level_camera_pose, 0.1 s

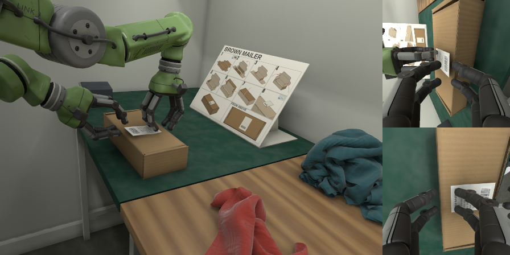R -61 294 726, -10 99 -7, -82 -12 -55, 29, tips 18 -23 147, 18 23 147, -18 23 147, -18 -23 147. L -166 276 657, 72 51 48, -43 86 -28, 17, tips 18 17 146, 18 -17 146, -18 -17 147, -18 17 147. Base. Camera 371, 4 38 93, 100 -9 0
R485573432490599493418488445029t500500500i500500500m500500500r500500500 L459569414572551548457586472017t500500500i500500500m500500500r500500500 B500500500

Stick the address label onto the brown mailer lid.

R483571430499600500417499444030i500501502m500499500 L453564420567558545451581467041t500514500i500486500m500486500r500514500
